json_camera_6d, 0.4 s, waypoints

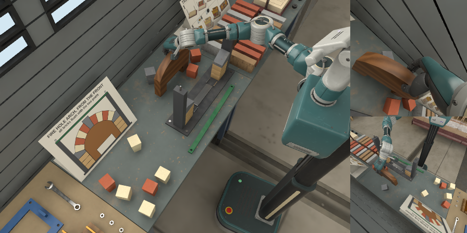R -14 -317 1530, 12 36 93, -83 -48 29, 34, tips 16 23 124, 24 72 126, 6 72 125, -10 42 56, -22 41 51. Base. Camera 1369, 1 -51 -86
{"arm": {"position": [-0.014, -0.317, 1.530], "rotation": [-0.548, 0.801, -0.241, -0.829, -0.480, 0.289], "gripper": 0.034, "thumb": [0.016, 0.023, 0.124], "index": [0.024, 0.072, 0.126], "middle": [0.006, 0.072, 0.125], "ring": [-0.010, 0.042, 0.056], "little": [-0.022, 0.041, 0.051]}, "base": [0.000, 0.000, 0.000]}

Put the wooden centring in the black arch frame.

{"arm": {"position": [-0.001, -0.349, 1.454], "rotation": [-0.526, 0.830, -0.184, -0.839, -0.470, 0.275], "gripper": 0.019, "thumb": [0.018, 0.053, 0.113], "index": [0.022, 0.054, 0.121], "middle": [0.006, 0.056, 0.119], "ring": [-0.010, 0.042, 0.056], "little": [-0.021, 0.041, 0.051]}, "base": [0.000, 0.000, 0.000]}
